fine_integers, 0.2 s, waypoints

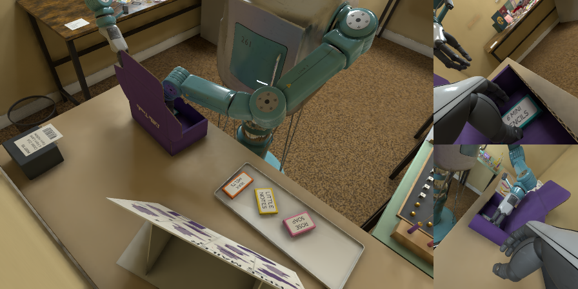R 387 -384 136, 0 0 -100, 30 95 0, 26, tips 15 26 125, 21 67 126, 4 68 125. L 374 -195 41, 0 0 -100, 7 100 0, 56, tips 15 -11 124, 21 -82 126, 4 -82 125. Base. Camera 876 433 790, -52 -39 -76, -66 75 8
38727,-38443,13562,4822,31041,0,2597,1527,2623,12450,2075,6685,12570,423,6754,12523,37405,-19524,4060,1029,31387,-39,5565,1526,-1127,12448,2113,-8202,12559,421,-8183,12538,0,0,0

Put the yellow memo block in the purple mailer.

38727,-38441,13563,4789,31031,15,2595,1541,2609,12451,2068,6663,12542,419,6815,12550,37266,-19491,7460,1039,31394,-25,5621,1455,-1044,12448,2109,-8224,12559,426,-8198,12537,14,11,0
